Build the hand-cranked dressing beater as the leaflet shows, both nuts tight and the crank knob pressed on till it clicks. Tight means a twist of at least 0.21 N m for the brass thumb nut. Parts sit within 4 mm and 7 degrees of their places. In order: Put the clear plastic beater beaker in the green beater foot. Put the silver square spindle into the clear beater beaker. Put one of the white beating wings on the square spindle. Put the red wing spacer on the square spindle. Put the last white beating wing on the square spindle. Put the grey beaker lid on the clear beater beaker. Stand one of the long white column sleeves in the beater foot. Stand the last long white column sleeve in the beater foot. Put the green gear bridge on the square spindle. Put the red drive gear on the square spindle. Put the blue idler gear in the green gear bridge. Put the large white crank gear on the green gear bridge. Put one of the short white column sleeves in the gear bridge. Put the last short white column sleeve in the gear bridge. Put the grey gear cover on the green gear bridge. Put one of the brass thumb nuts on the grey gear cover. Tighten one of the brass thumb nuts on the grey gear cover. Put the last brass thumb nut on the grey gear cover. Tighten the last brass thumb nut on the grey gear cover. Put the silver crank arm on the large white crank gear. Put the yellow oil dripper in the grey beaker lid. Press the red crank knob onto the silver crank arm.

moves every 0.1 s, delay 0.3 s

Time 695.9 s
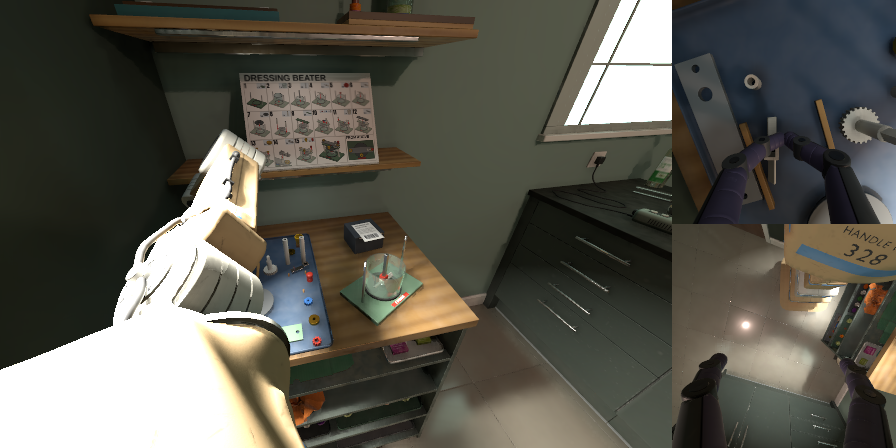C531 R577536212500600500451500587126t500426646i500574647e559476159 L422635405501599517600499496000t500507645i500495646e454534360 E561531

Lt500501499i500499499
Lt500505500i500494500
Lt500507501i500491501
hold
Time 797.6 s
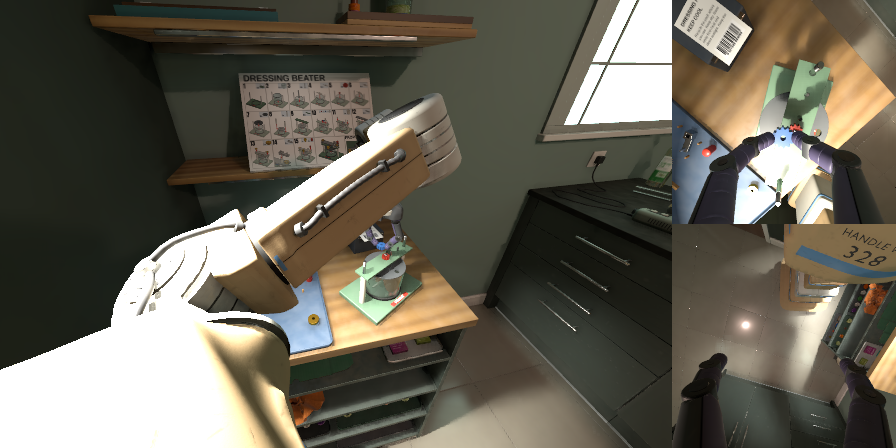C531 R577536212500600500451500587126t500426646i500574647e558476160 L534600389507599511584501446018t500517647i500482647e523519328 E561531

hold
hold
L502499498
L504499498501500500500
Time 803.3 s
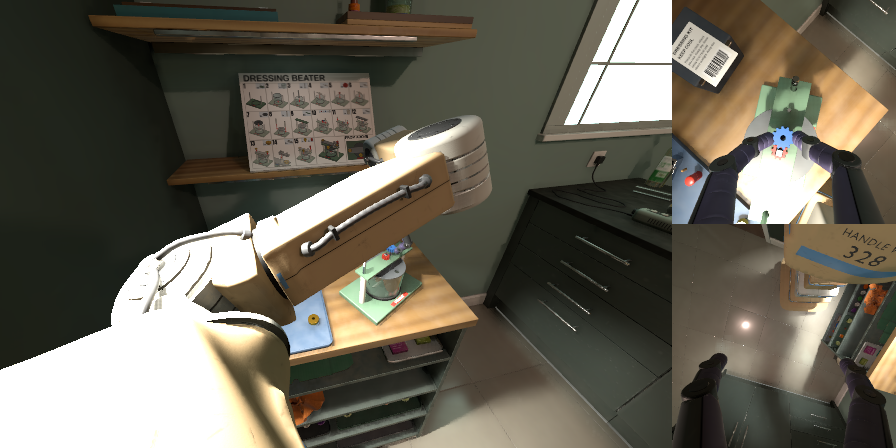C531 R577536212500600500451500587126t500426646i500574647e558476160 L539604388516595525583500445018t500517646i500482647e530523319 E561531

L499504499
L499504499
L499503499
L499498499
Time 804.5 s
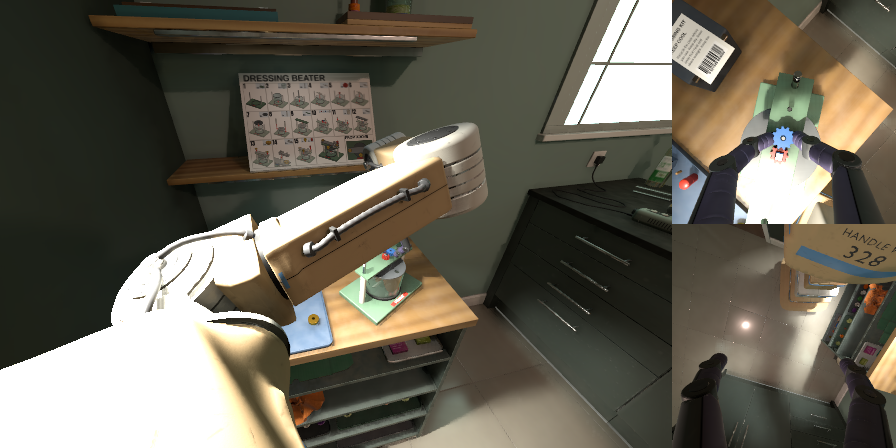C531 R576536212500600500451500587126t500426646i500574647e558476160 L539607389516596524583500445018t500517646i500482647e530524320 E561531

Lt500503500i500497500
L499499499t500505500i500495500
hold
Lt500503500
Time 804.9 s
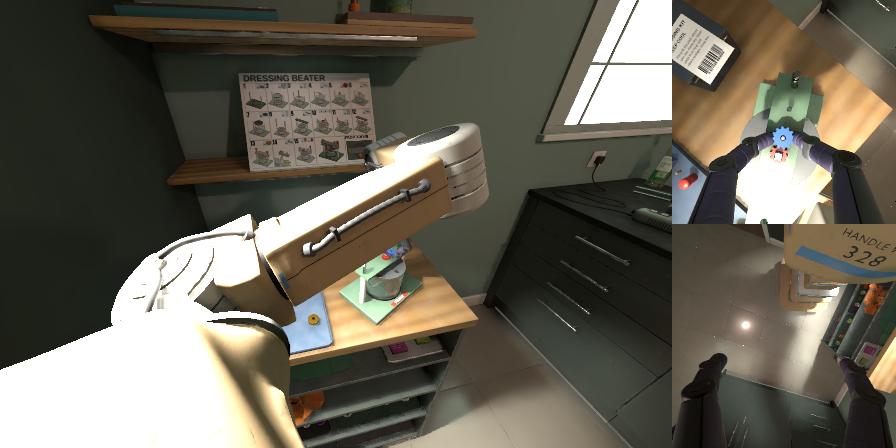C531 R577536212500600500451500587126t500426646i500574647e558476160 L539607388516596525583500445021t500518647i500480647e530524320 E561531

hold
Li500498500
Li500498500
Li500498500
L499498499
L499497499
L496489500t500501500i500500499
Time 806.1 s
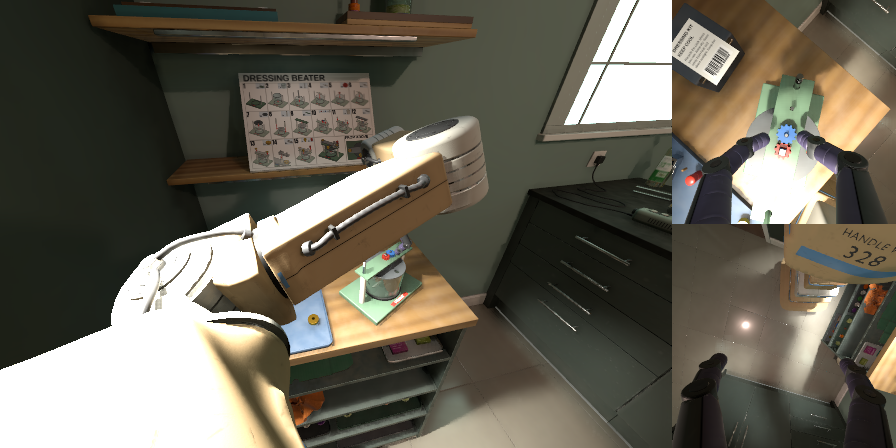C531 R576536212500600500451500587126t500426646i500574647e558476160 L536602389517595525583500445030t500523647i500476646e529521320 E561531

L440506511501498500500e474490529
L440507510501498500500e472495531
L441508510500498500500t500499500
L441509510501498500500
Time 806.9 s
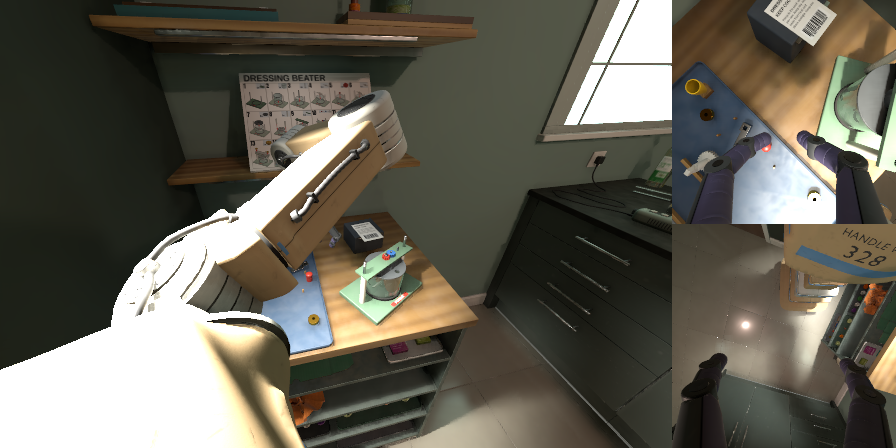C531 R577536212500600500451500587126t500426646i500574647e558476160 L486606400517595528586500450028t500523647i500478647e505519347 E561531

L445512508501498500500
L451513507501498500500
L462512505
L475510503501499500500
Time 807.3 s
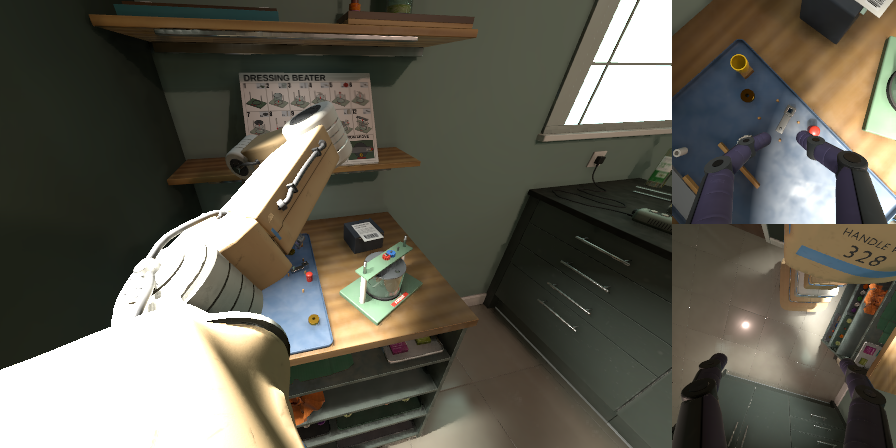C531 R577536212500600500451500587126t500426646i500574647e559476159 L460612404517594529588499452028t500522647i500478647e485525357 E561531

L487506501
hold
hold
hold
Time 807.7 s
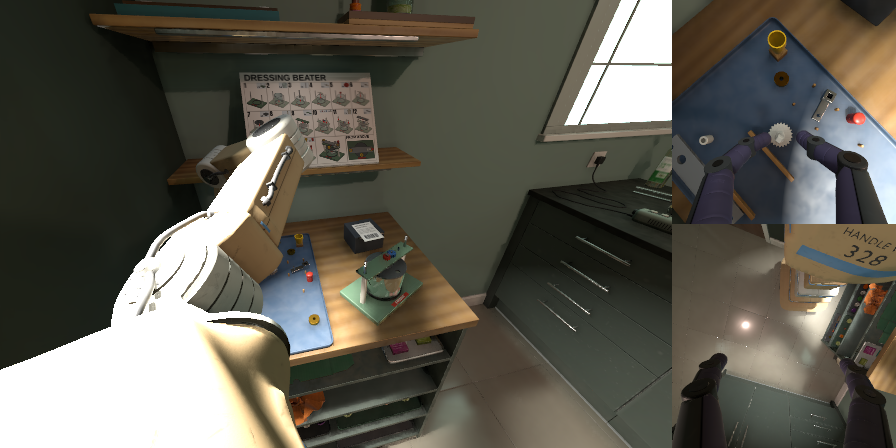C531 R577536212500600500451500587126t500426646i500574647e559476159 L446618407516594530588499453028t500522647i500478647e474529360 E561531

L499507497501502500500
L498516495501503500500
L498520496500502500500
L499521498e495510502
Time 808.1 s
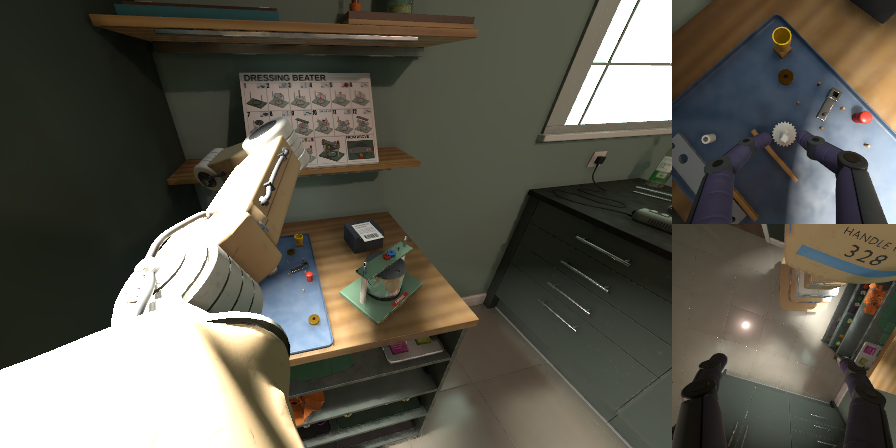C531 R577536212500600500451500587126t500426646i500574647e559476160 L446618407516594530588500453028t500522647i500478647e474530361 E561531

L500518499e496507501
L500514498
L500508498
hold
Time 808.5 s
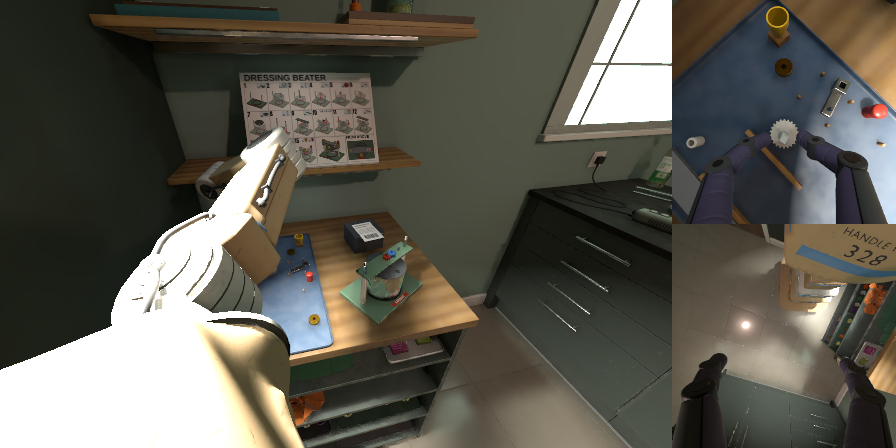C531 R577536212500600500451500587126t500426646i500574647e559476159 L445628406517594530587500451028t500522647i500478647e471534362 E561531

hold
Lt500494500i500505500
hold
Lt500494500i500505500
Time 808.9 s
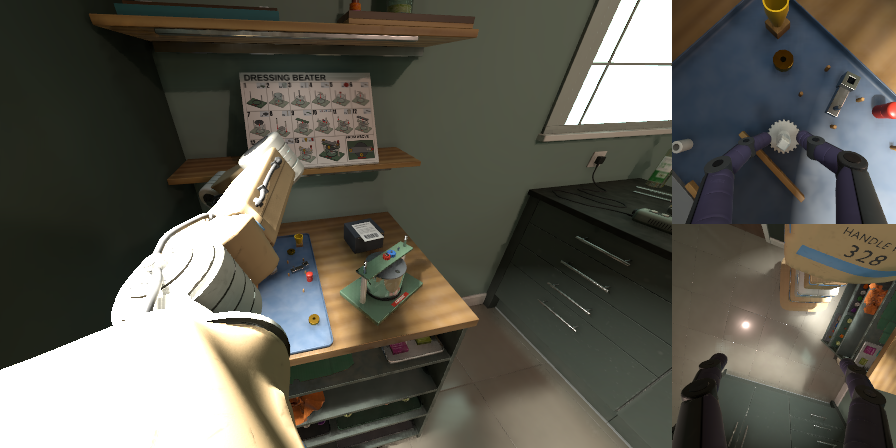C531 R577536212500600500451500587126t500426646i500574647e559476160 L445631406517594530587500451028t500522647i500478647e471536362 E561531

Lt500494500i500505500
Lt500494500i500505500
Lt500494500i500505500
Lt500496498i500505498
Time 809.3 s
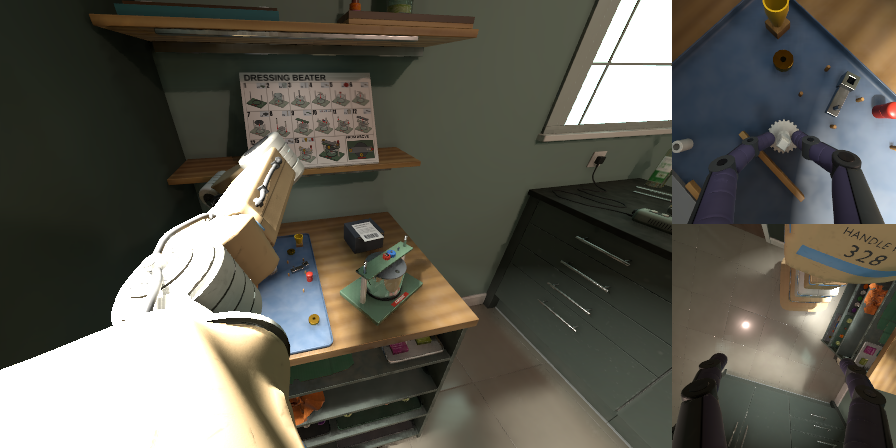C531 R577536212500600500451500587126t500426646i500574647e559476160 L445631406517594530587500451015t500515647i500483647e471536362 E561531

Lt500491495i500514494
Lt500486492i500522489
Lt500485492i500523489
Lt500485493
hold
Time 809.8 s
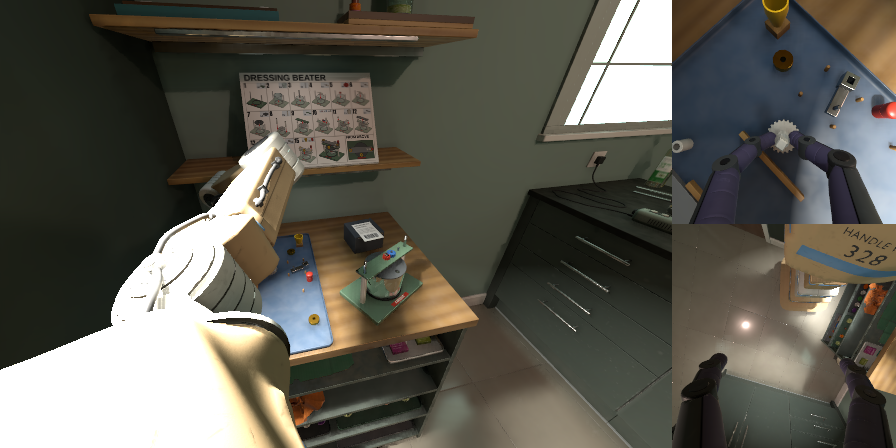C531 R577536212500600500451500587126t500426646i500574647e559476160 L445631406517594530587500451011t500512646i500485647e471536362 E561531

hold
L505488498
L513479497500499501500
L528476496500498501500
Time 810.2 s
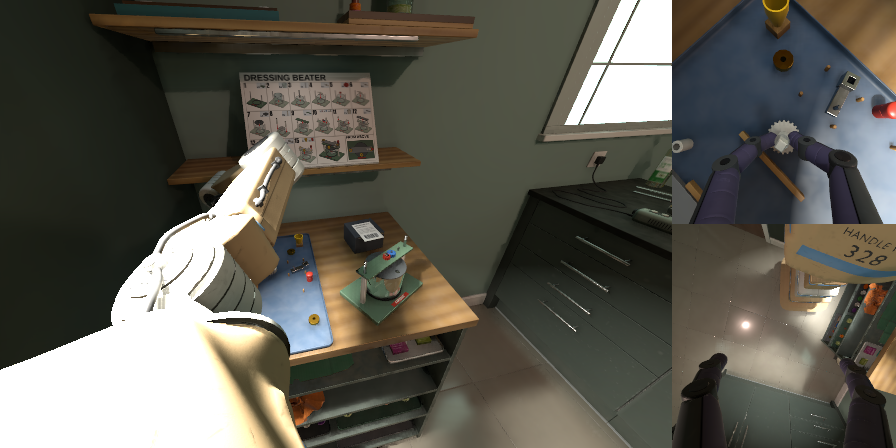C531 R577536212500600500451500587126t500426646i500574647e559476160 L445631406517594530587500451010t500512645i500485646e471536362 E561531

L542476495500497500500
L552476494500496500500
L555476493500495500500
L556476493500495500500
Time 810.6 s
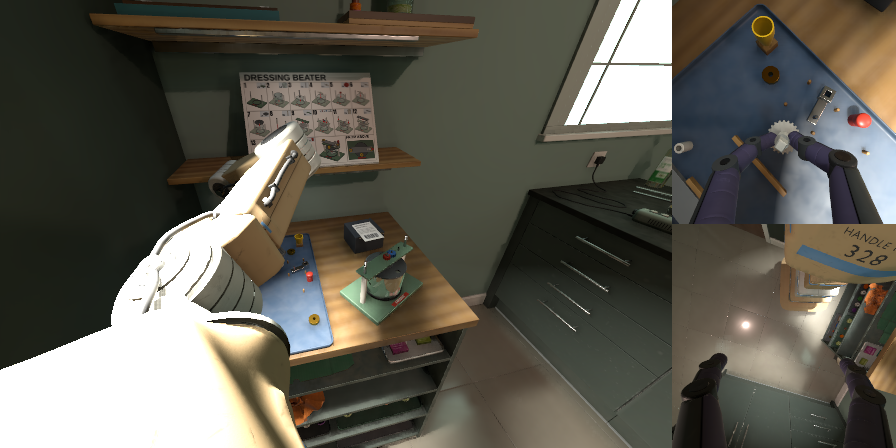C531 R577536212500600500451500587126t500426646i500574647e559476160 L457622405516594530588501453010t500512645i500485646e484529359 E561531

L556477493500495499500e542481470
L556478493500495499500
L555478493499495500500
L557477493499495500500
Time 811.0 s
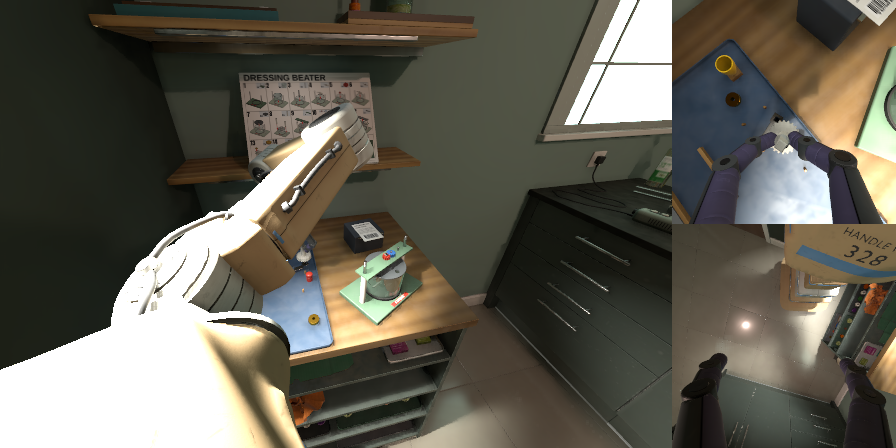C531 R577536212500600500451500587126t500426646i500574647e558476160 L481612403513594532592501460010t500512645i500485646e505520347 E561531

L557477492500495500500
L556477492500494500500
L555478493500494500500
L553480493500494499500
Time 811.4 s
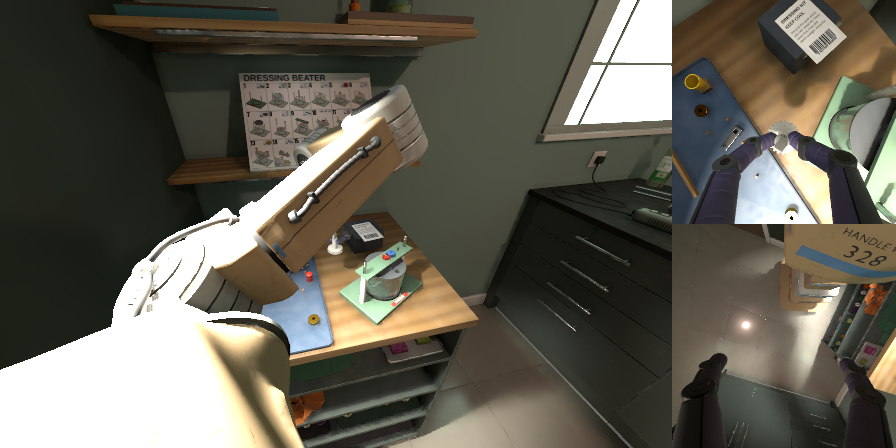C531 R577536212500600500451500587126t500426646i500574647e558476160 L506603400511594532595501467010t500512645i500485646e519516332 E561531

L548483493500495499500e508496483
L536490494500496500500e504497490
L525495496
L512498498500499499500
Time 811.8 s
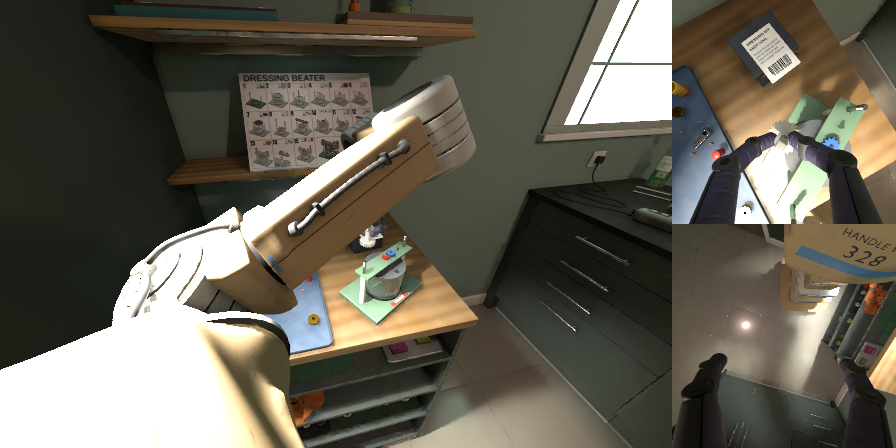C531 R577536212500600500451500587126t500426646i500574647e558476160 L529595397508594533597500476010t500512645i500485646e525514321 E561531

L503499499
hold
hold
L509500497501500501500
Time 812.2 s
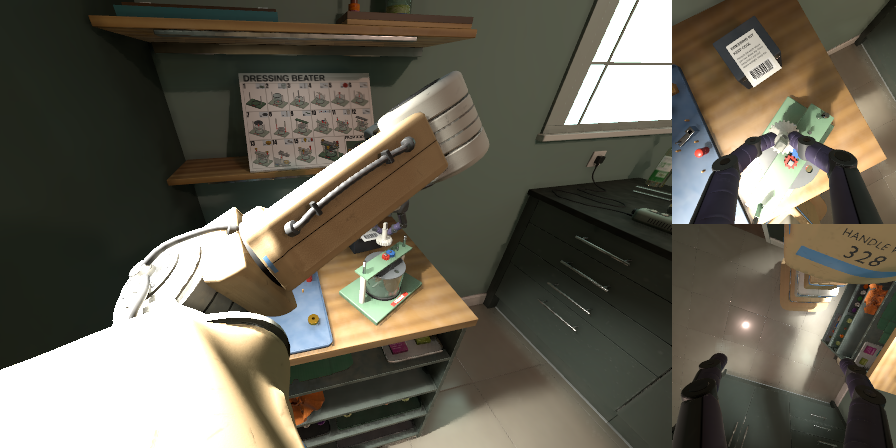C531 R576536212500600500451500587126t500426646i500574647e558476160 L536595397507594533598500479010t500512645i500485646e525513320 E561531

L520501495501499502500
L524501494501499502500
L521500494500499502500
L511499496
L503499498
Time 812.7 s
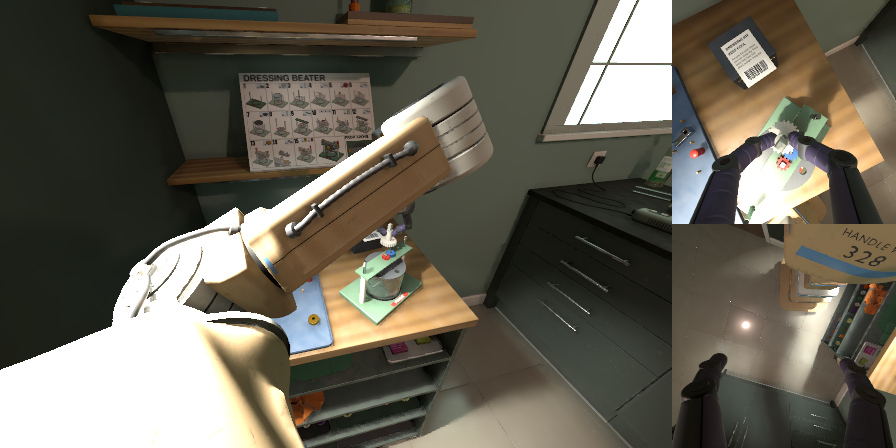C531 R577536212500600500451500587126t500426646i500574647e558476160 L542595396505594534598502479010t500512645i500485646e527516319 E561531

hold
L499498499
L499498499
L499500499
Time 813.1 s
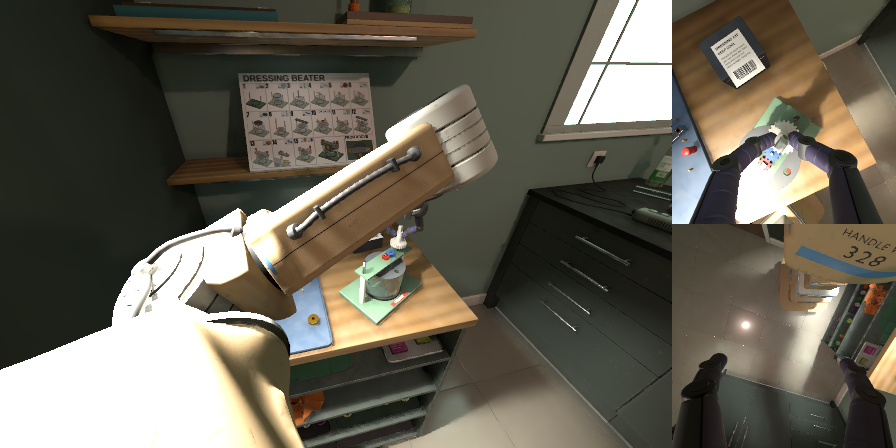C531 R576536212500600500451500587126t500426646i500574647e558476160 L546596395503594534598504480010t500512645i500485646e528516318 E561531

L499503499
L499503499
L499502499
L499503499
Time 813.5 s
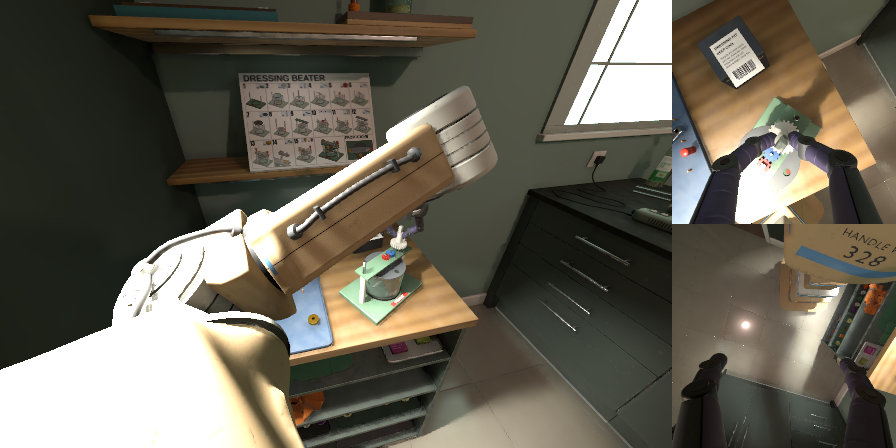C531 R576536212500600500451500587126t500426646i500574647e558476160 L546597395504594534598503480010t500512645i500485646e528517319 E561531

L499504499
L499504499
L499503499
L499503499
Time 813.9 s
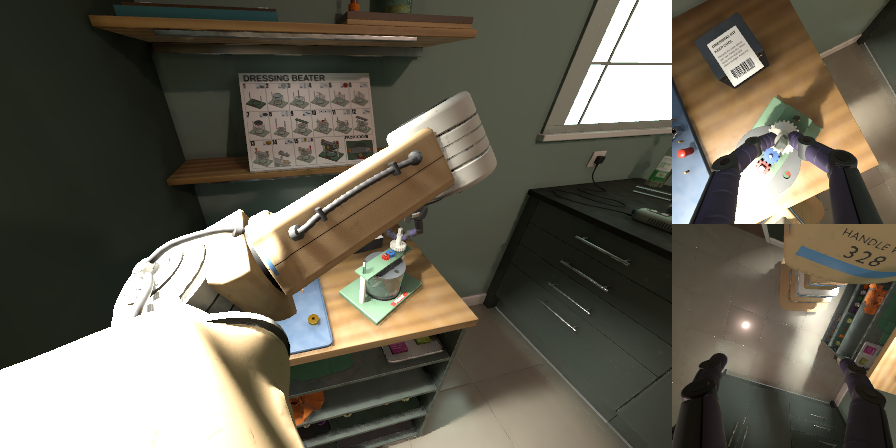C531 R576536212500600500451500587126t500426646i500574647e558476160 L546599395504594534598504480010t500512645i500485646e528518319 E561531

L499503499
hold
hold
L499499499t500486494i500523489
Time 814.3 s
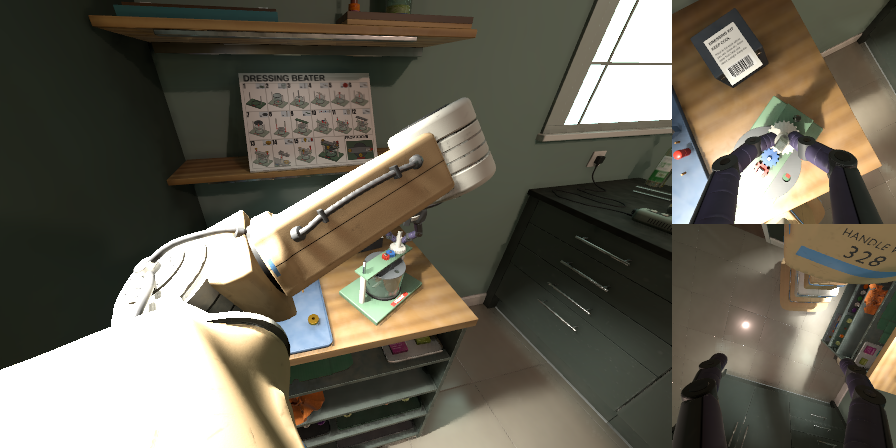C531 R576536212500600500451500587126t500426646i500574647e558476160 L546601395504594534598503480010t500512645i500485646e529519319 E561531

hold
hold
hold
Lt500490496i500518492
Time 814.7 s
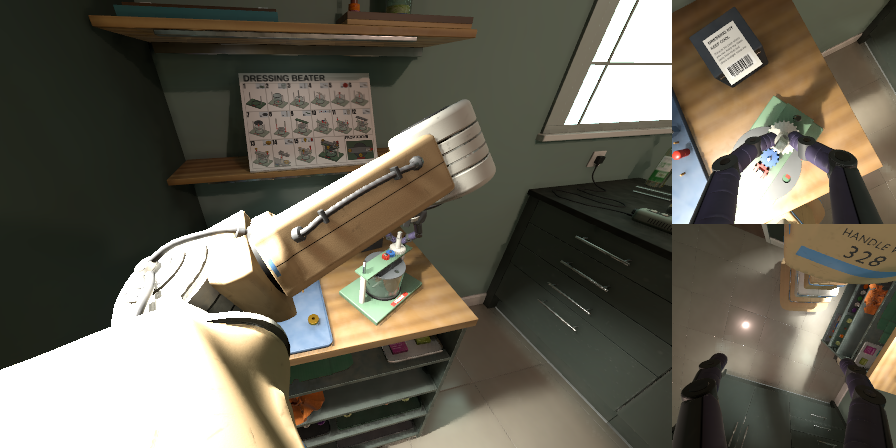C531 R577536212500600500451500587126t500426646i500574647e558476160 L546601395504594534598503480010t500512646i500485646e529519319 E561531

Lt500496499i500506498
Lt500501500i500499500
Lt500503500i500497500
L499499499t500505500i500496500
hold
Lt500504500i500499500
hold
Lt500502500
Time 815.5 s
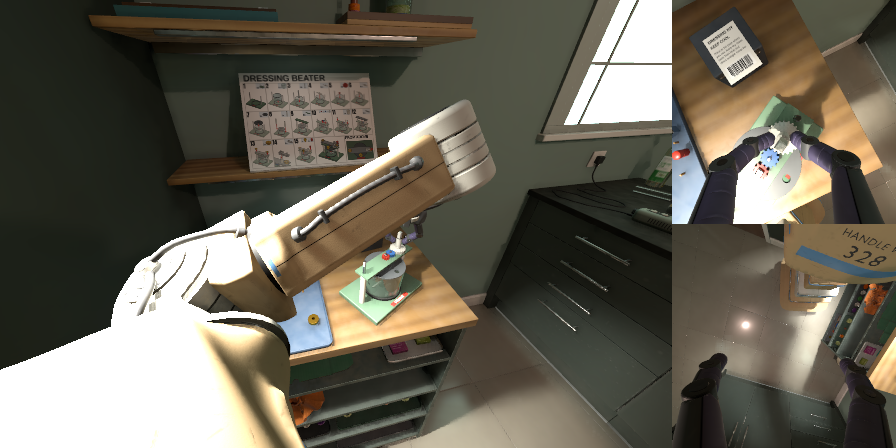C531 R577536212500600500451500587126t500426646i500574647e558476160 L546601395504594534598503480019t500517646i500481646e529520319 E561531

Li500499500
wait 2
L499496499
L499485499
L496473499t500502500i500498500
L482469499500499500500
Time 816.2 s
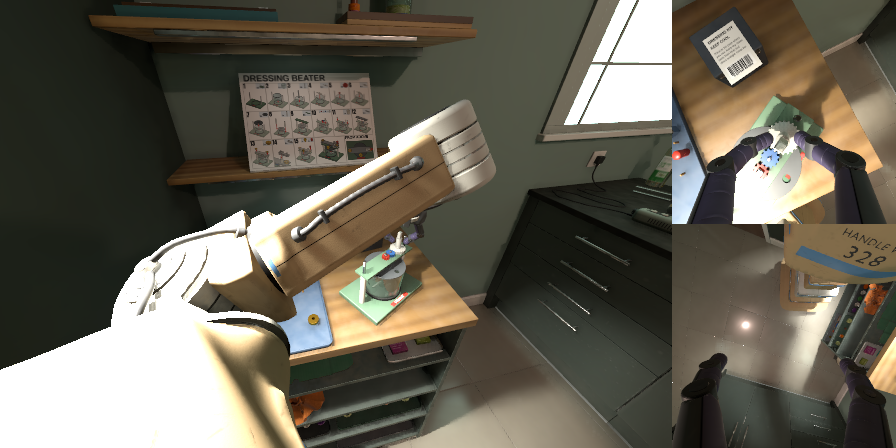C531 R576536212500600500451500587126t500426646i500574647e558476160 L546601395504594534598503480023t500520646i500480647e529519319 E561531

L464474501500497500500t500502500
L449488504500496499500
L439502506500495499500e491493510
L436509508499494499500e488496517
